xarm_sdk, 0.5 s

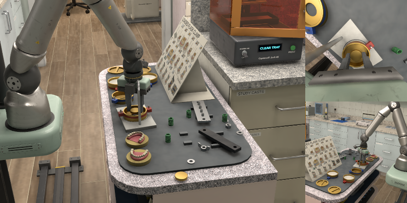R 409 52 52, 0 0 -100, 87 -49 0, 36. Base. Camera 283 -1300 741, 13 89 -44, 99 -15 -3
arm.set_servo_cartesian([408.8, 51.6, 51.9, -180.0, 0.0, 60.8])
arm.set_gripper_position(279)
base.move(0.0, 0.0, 0.0)

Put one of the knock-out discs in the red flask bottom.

arm.set_servo_cartesian([408.4, 51.3, 48.9, -180.1, 0.0, 60.8])
arm.set_gripper_position(216)
base.move(0.0, -0.1, 0.0)
